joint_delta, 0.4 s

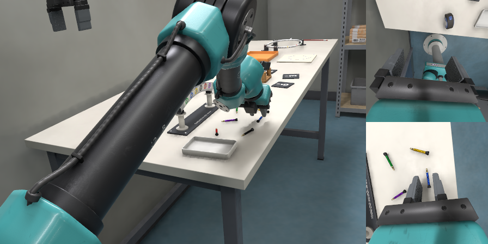R joints -9 61 77 -81 17 -111, 892 -99 41, 64 6 -77, 10 -99 0, 27. L joints -12 18 90 -20 77 17, 576 296 348, 0 0 -100, 0 -100 0, 94. Camera -44 -488 415, 75 55 -37, 55 -83 -10

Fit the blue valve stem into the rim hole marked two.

R510511504446491548497
